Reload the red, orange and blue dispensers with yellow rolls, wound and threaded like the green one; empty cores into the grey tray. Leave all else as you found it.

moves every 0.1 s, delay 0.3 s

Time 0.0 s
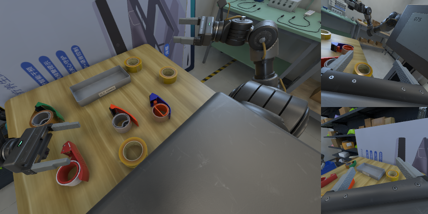C555 R516558384403507525524487596110e606599333 L440588283597507522523481405110e365588202

hold
R500498500 L500498500
R500494500e500494500 L500494500e500494500
R500487500e500487500 L500488500e500487500
R500481499e500481499 L500481500e500481500
R500477499e500478501 L500476499e500478500
R500471500e501474503 L500471500e499476500
R500473500e501475503 L500474500e499477500
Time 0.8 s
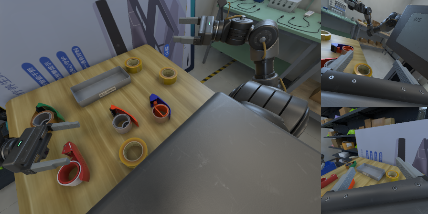C555 R516558384403507525524487596110e606599333 L440588283597507522523481405110e365588201

R500478500e500479500 L500479500e500479500
R500481500e500480499 L500480500e501479500
R500479500e500479499 L500479500e500479500
R500479500e500479499 L500479500e500479500
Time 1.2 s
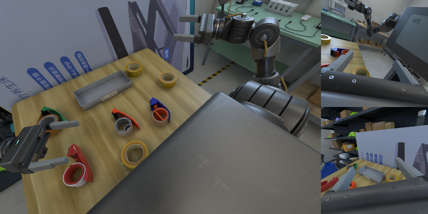C555 R516556384403507525524487596110e606598334 L440586283597507522523481405110e365587202

R500479500e500479500 L500479499e500479500
R500478500e500478500 L500477500e500478500
R500478499e500478500 L500477500e500478500
R500478499e500478500 L500478500e500478500
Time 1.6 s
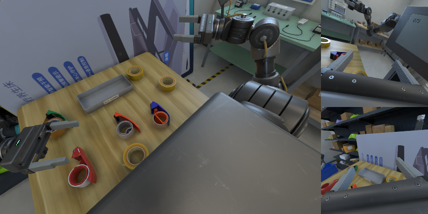C555 R516556384403507525524487596110e606598334 L440586283597507522523481405110e365587202

R500478500e500479500 L500479499e500478500
R500479500e500479500 L500480500e500479500
R500479500e500479500 L500479500e500479500
R500479500e500479499 L500479500e500479500
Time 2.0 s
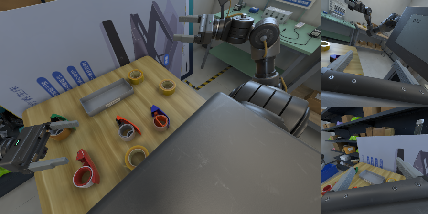C555 R516556384403507525524487596110e606598334 L440586283597507522523481405110e365587202

R500480500e499480499 L500480499e500479500
R500482500e499481497 L500482500e501479500
R500488500e499486497 L500488500e501483500
R500494500 L500495500
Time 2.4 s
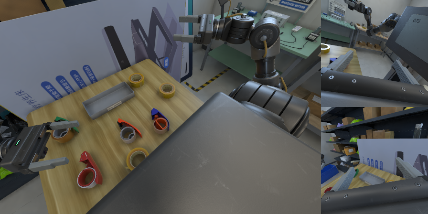C555 R516556384403507525524487596110e606598334 L440586283597507522523481405110e365587202

R500499500
hold
hold
hold
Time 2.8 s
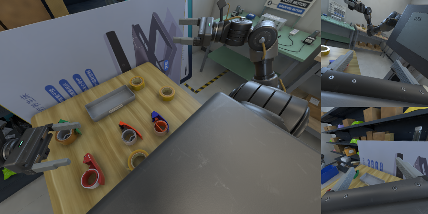C555 R516558384403507525524487596110e606600333 L440588283597507522523481405110e365588202

hold
R499500500
R497502500499500500500
R494505501498500500500
R491509502497499501500
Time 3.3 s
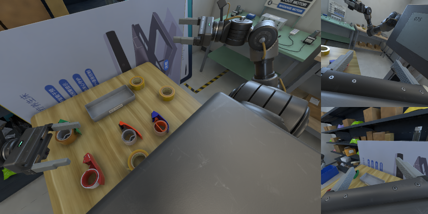C555 R516558384403507525524487596110e606599333 L440588283597507522523481405110e365588202

R487512503496499501500e491508503
R483516503495499501500e488510504
R478519503494498501500e486511504
R474523503493498501500e484511504
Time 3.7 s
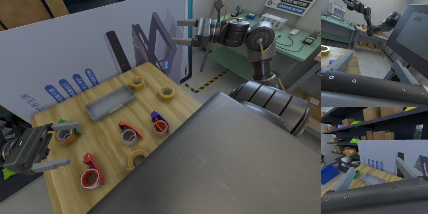C555 R515560385403507524523489597110e605600333 L440588283597507522523481405110e365588202

R469525501492498501500e482512505
R464528498491497500500e479513506
R460530496491496500500
R455532493491496499500
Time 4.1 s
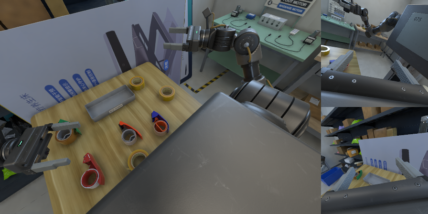C555 R506568386403508521521498598110e600604335 L440588283597507522523481405110e365588201

R450534488491495498500
R446534483491494497500
R443535477491493497500e468511509
R441536472492493496500e467510509
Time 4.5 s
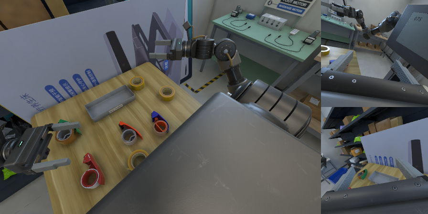C555 R489580385402510515516510598110e590610337 L440588283597507522523481405110e365588201

R439537466493492494500e465509509
R440535460494491493500e462507509
R441535454495491493500e461505509
R443535450497490492500e461503509
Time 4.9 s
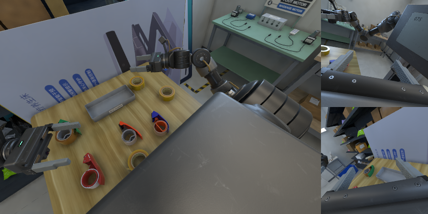C555 R467594376401516504508522597110e577615341 L440588283597507522523481405110e365588201

R447535446499490491500e460501509
R452534444500489490500e459498509
R457534442501489489500e460496508
R463534443503490489500e461494508
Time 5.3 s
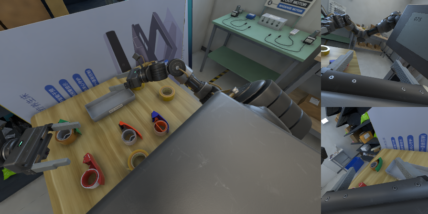C555 R443609358404525490498528596110e561617344 L440588283597507522523481405110e365588202

R470534445505490489500e463493507
R476535448507490489500e464492506
R482534451508490490500e466490505
R488533457509491490500e469489505
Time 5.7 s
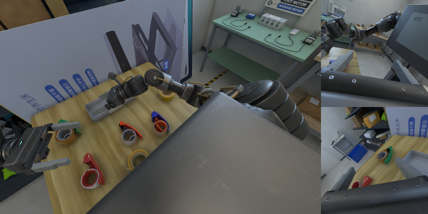C555 R425622336411539477487528595110e545616347 L440588283597507522523481405110e365588202

R492532463509492491500e471488505
R496530469510492491500e473488504
R499529474510493492500e476489503
R501525479509494493500e479490502
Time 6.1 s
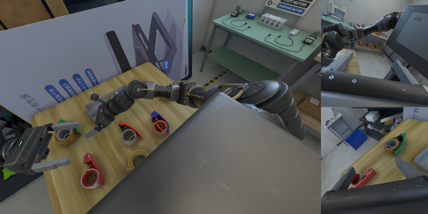C555 R417637316421554470478520595110e531613349 L440588283597507522523481405110e365588202

R503523484509495494500e482490502
R503520488508495495500e483490502
R504517492507496496500e486492502
R503514494506497496500e489494501
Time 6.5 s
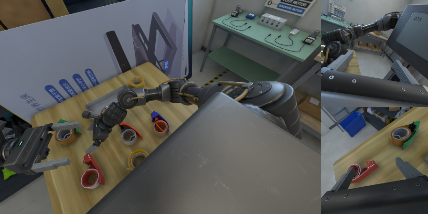C555 R416648305430566471470510595110e521608350 L440588283597507522523481405110e365588202

R502510496505498497500e492495500 L500499500
R502506498e495496500
R502503499501499499500
hold
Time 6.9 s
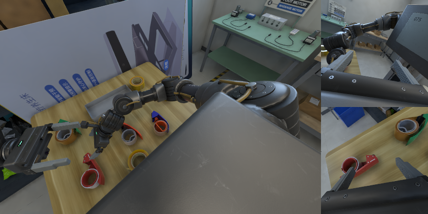C555 R417655301436572474466503594110e515605351 L440588283597507522523481405110e365588202

R500500500
hold
hold
R500500500500500500460 L500503500497499500485
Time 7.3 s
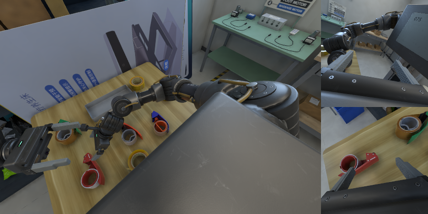C555 R417657300438574476464500593110e514604351 L439588283597507522523481405110e365588202

R500500500501500500460 L500506501492497500500
R500499500501500501460 L499512501485494499500
R500499499500500501460 L498517501479491499500
R501500499500500500460 L498522501474488499500
R500500500500500500460 L498525502470487500500
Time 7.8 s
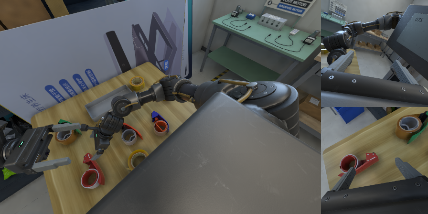C555 R417658300438575476464500593100e514604351 L439589283597508523524476406100e365588201

R500500500500500500460 L498527502469487499500
R500500500500500500460 L498527502469487499500
R500500500500500500469 L497527501469487499500
L497527501468486500500
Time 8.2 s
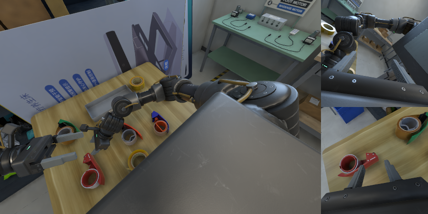C555 R417658300437574476464499593053e514605351 L439596284594515532535450421095e366591196

L497527500468486499500
L497527500468487499500
L497527499469487499500
L498527499469487500500
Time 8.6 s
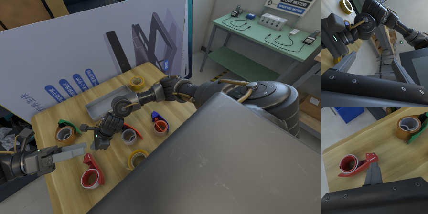C555 R417658300437574476464499593000e514605351 L437609285586531539546419463095e367592195

L497526499469486500500
L496526498470485499500
L494525497471483499500
L492524495473480499500
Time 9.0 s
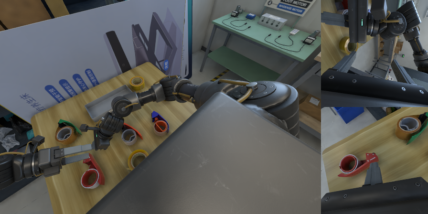C555 R417658300437574476464499593000e514605351 L436620284580547538547412510095e367592198

L489523494477477500500
L487523493479475501500
L485522493479473502500
L485521492479473502500
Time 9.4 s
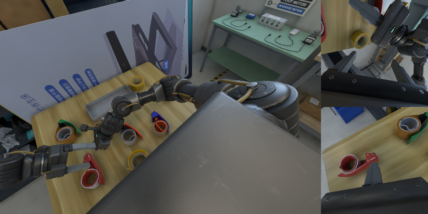C555 R417658300437574476464499593000e514605351 L434630283572560534537425555095e368593201

L485521492480473501500
L484522492480472501500
L484522491480472502500
L484522490480472502500
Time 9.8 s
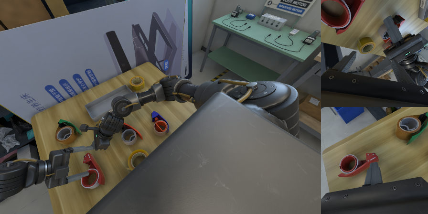C555 R417658300437574476464499593000e514605351 L428639281558572538512446583095e368594197

L485521490480473502500e497493511
L485521490480473501500e494486515
L486519491481475501500e493483518
L488517492484478501500e496487517
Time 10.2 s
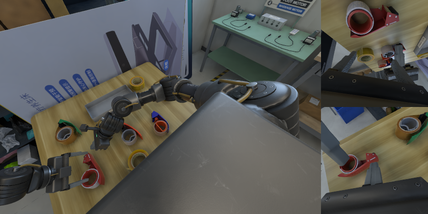C555 R417658300437574476464499593000e514605351 L423647277544582537482468593095e368595197

L492512494488484501500e498491514
L494508495492490501500e499494510
L498503497496495501500e499496506
L499501499
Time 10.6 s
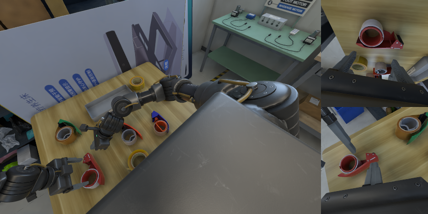C555 R417657300437574476464499593000e514604351 L416656273530592526446494584095e366589203

hold
hold
hold
R498502498 L501503499
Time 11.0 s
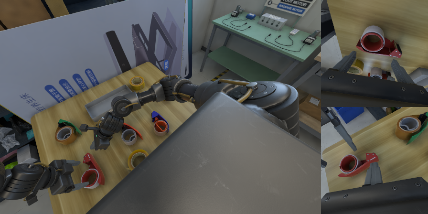C555 R417657300437574476464499593000e514604351 L415658272526594522438500578095e366588206

R494505495 L502508499
R488510490 L504515498
R483515486500499500500 L504521497
R479519483 L505525496
R477520483500499500500 L504527497500499500500
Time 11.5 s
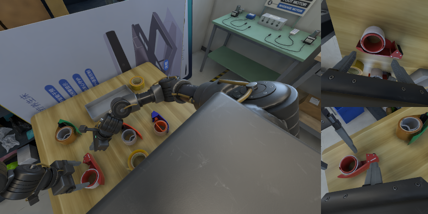C555 R415659299437574476464499593000e513605350 L415660272527594521438500578095e366589205

R481519486 L504525498
R486518490500499500500 L502523499
R493515494 L501520500
R497514497 L501519500
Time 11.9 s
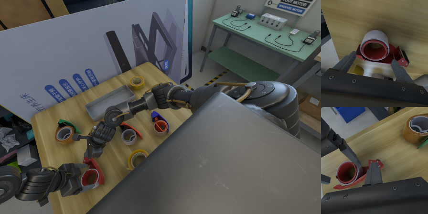C555 R407666292438574475462500593000e506608343 L417670271526594521437500578095e369594204

R500512499 L500517500
R501511500 L500516499
R501513500 L499511500
R501515500 L499508500
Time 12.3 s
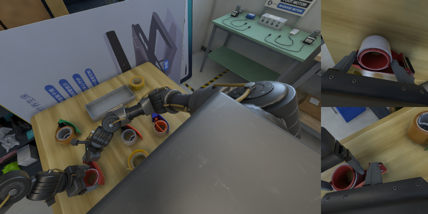C555 R404672290438574475462500592000e502611338 L417679270526594522437500578095e371599203

L499504501
hold
hold
L498500501500500499497
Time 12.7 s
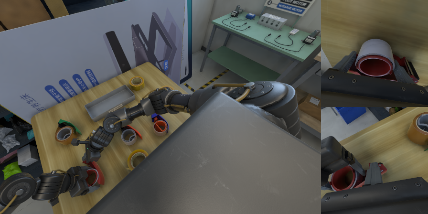C555 R403672290436573474462499592000e502611338 L417683270526594522437500578095e372602202

hold
hold
L498501500500500500497
hold
L498501500500500500497
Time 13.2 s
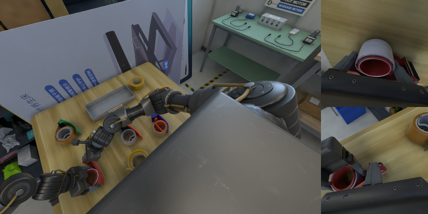C555 R403672290436572474462499592000e502611338 L417683271527594522437500578092e372602202

hold
L499501501500500500497
hold
L499501500500500499497
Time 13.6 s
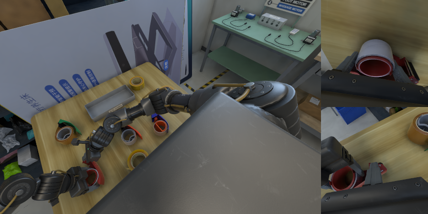C555 R403672290436572474462499593000e502611339 L417683270526594522437500578086e372602202

hold
L499500500500500500497
hold
L499501500500500500497
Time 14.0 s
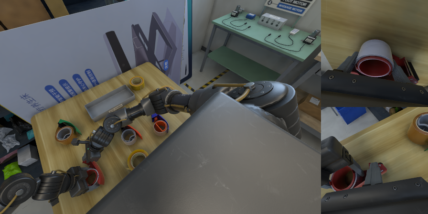C555 R403672290436572474462499593000e502611338 L417683270526594522437499578082e372602202

L499501501500500500497
L499501501500500500497
L499500501500500500497
hold
L499501500500500500497
hold
L499500500
L499499501
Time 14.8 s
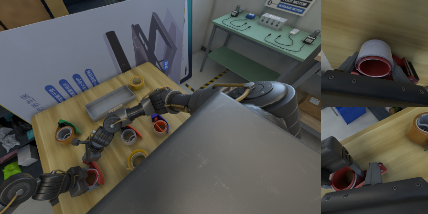C555 R403672290436572474462499592000e502611338 L417683270526594522437500578081e372602202

L499497501500500500497
L499494501500501500500
L498492500500502500497
R502515500 L496491500500504500500
L494493500501506500497
L492494500501508500500
L490496499501510500500
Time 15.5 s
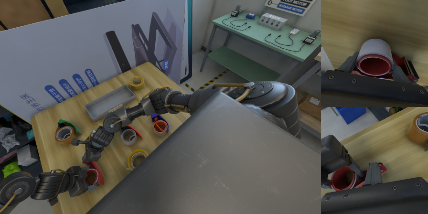C555 R403672290436572474462499592000e502611338 L417681270527594520438501579081e372601203

L489496500501511501497
L490498499501511501500
L490497500500511500500
L490497500500511500500
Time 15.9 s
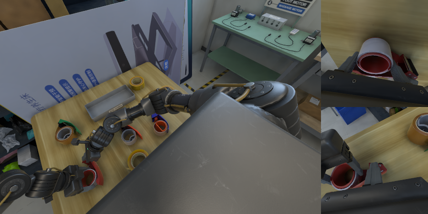C555 R403672290436572474462499593000e502611338 L414680270530594517449500586080e371599204

L489495501500511500500
L490495501500511500500
L491495501500510500500
L493495502500507500500
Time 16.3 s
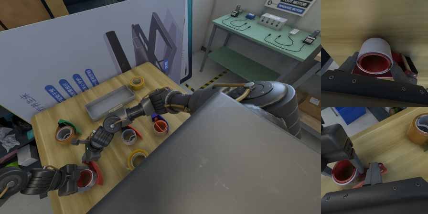C555 R403672291436572474462499593000e502611338 L411680269531594514461500592080e370597206

L494492502500505500500
L497487502
L498483502
L499479501e494487501
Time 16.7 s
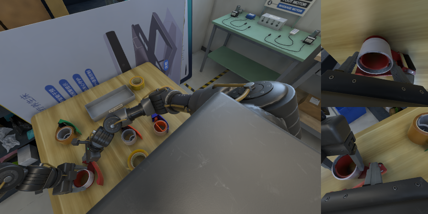C555 R403672290436572474462499593000e502612339 L408678269533594509475500597080e368594208

L499477502e493485501
L500476502
L500477502500499499500
L499482501
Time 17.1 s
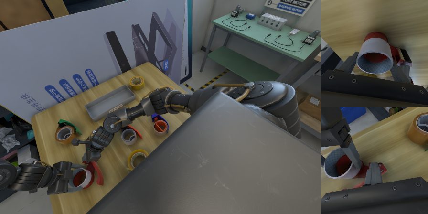C555 R403672291436572474462499593000e502612339 L408672269533594509476499597081e367590208

L499491499e496490501
L498498500
hold
hold
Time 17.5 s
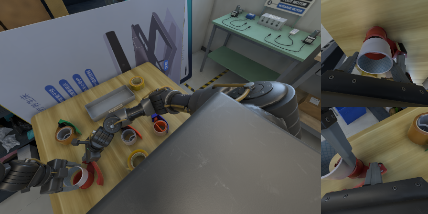C555 R403672290436572474462499592000e502612338 L408662269533594509476499597080e364585208

hold
hold
hold
L498501501
L497502501
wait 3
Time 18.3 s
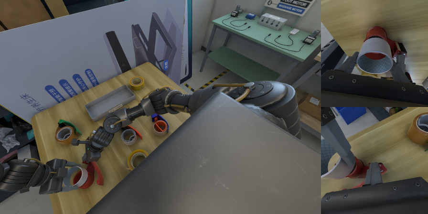C555 R403672290436572474462499592000e502612338 L408662269533594509476500597080e364584209

R502512501 L498499501
R502509501 L498497501500499500500
R502502501 L494494498500496500500
R504494502 L489493493500490500500
R511486505501502497500 L479494485500481500500
R518479509501504498500 L471497478500473500500
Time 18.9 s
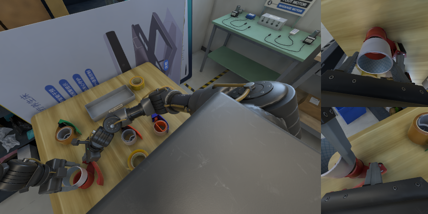C555 R403672290436573474462499592000e502611338 L408661269533594509475500597080e364583208

R529482515501507497500 L463500471500466499500
R539485521501509496500 L457502468500461500500
R546487525500510495500 L455503467500459500500
R550488527500510494500 L454503466500458500500
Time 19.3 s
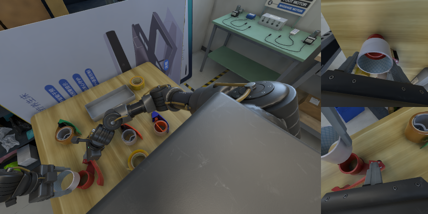C555 R408667292438575477464500593000e505609341 L400659264530594516453500588080e362582196

R551489527501511494500 L455503466500459500500
R552489528501511494500 L454503465500459500500e508485454
R552489528501511494500 L454503465500459500500e508484461
R551489528501511494500 L453502464500459501500
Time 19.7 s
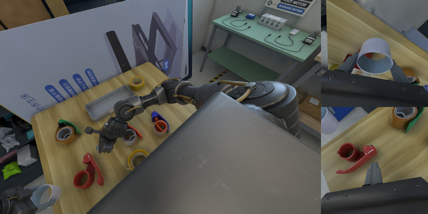C555 R425661301440579485477501597000e518607351 L382660251517594530413500549080e363579172

R547490525501510494500 L454503465500459501500
R542491522501509495500 L453503463500459500500
R530493516501507496500 L453503463500458500500
R519497510500504497500 L455502463500460500500
